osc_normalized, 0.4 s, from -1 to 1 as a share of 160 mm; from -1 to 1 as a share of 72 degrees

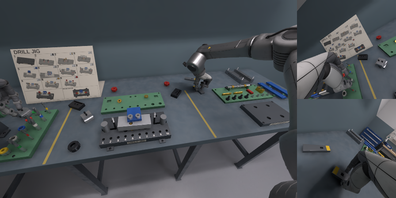R 694 -446 16, 0 -1 -100, 20 -98 1, 11, tips 15 31 134, 16 69 135, 7 47 73, -11 44 64. L 461 380 192, 0 0 -100, -97 -23 0, 6, tips 16 -34 134, 17 -67 135, 7 -47 80, -11 -43 71. Base. Head -9 41. Camera 137 -12 464, 74 -12 -66, -16 -99 0

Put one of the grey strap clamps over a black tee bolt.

[0.002, -0.001, 0.087, 0.003, 0.000, 0.011, 1.00, 0.000, 0.001, 0.006, 0.000, 0.000, 0.000, 0.001, 0.004, -0.024, 0.000, 0.007, -0.018, 0.000, 0.000, 0.000, 0.000, 0.000, 0.000, 0.88, 0.000, 0.000, 0.000, 0.000, 0.000, 0.000, 0.000, 0.000, 0.000, 0.000, 0.000, 0.000, 0.000, 0.000, 0.000, 0.000, 0.000]
